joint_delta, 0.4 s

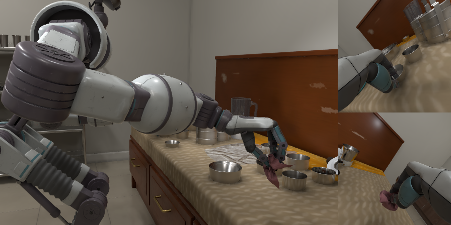R joints 40 78 -26 126 -3 -60 89, 689 -473 756, 47 -18 -86, 81 -31 51, 0, tips 19 39 152, 29 57 153, 6 58 153. L joints -1 25 29 123 6 -42 36, 480 596 592, 34 21 -92, -79 -47 -39, 2, tips 22 -45 153, 30 -67 155, 6 -68 155. Torso joints 288. Base. Camera 278 -1213 1012, 14 98 -16, 99 -14 1

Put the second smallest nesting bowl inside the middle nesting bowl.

R500500500500500500501500t506525491i499485493m501493496 L497505506513507487501498t503472489i499516493m501509495 B500500500
